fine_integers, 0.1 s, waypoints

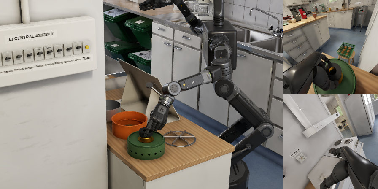R 449 -345 1264, 60 73 -33, 78 -62 5, 96, tips 15 -12 123, 21 106 124, 4 106 125, -13 107 122, -28 104 102. L 432 803 906, 45 -4 -89, -9 -100 0, 40, tips 15 -9 124, 15 -83 125, 6 -45 62, -10 -43 56, -22 -42 51. Base. Camera 416 2568 1782, 2 -93 -37, -100 -3 1
44911,-34541,126369,-20009,-10127,-14530,9600,1495,-1202,12307,2111,10564,12424,395,10632,12533,-1254,10667,12163,-2815,10435,10223,43230,80342,90565,30307,-1430,7277,3954,1493,-943,12432,1497,-8307,12535,643,-4485,6249,-1008,-4332,5581,-2200,-4181,5114,0,0,0

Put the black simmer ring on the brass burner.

44914,-34568,126363,-20008,-10106,-14553,9600,1492,-1200,12307,2112,10562,12425,393,10631,12533,-1256,10666,12164,-2816,10434,10224,43081,80391,89293,30309,-1432,7278,2470,1523,-2290,12340,1604,-6943,12442,645,-4487,6241,-1019,-4358,5555,-2123,-4092,5104,13,-8,-4
